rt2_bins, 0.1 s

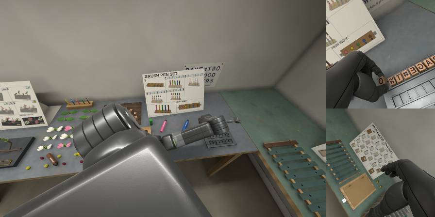R 443 -412 480, 0 0 -100, 100 0 0, 96, tips 15 -12 123, 21 106 124, 4 106 125, -13 107 122, -28 104 102. L 474 236 62, 16 -8 -98, -45 -89 0, 5, tips 15 -32 124, 15 -61 125, 7 -45 63, -10 -42 56, -22 -42 51. Base. Head 57 48. Camera 35 64 670, 36 55 -75, 83 -55 0

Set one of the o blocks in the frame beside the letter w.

0 128 128 128 128 128 128 0 128 128 128 128 128 128 128 128 128 128 128 128 128 128 128 129 127 128 128 128 128 255 128 128 128 128 128 128 128 128 128 128 128 128 128 128 128 128 128 128 128 128
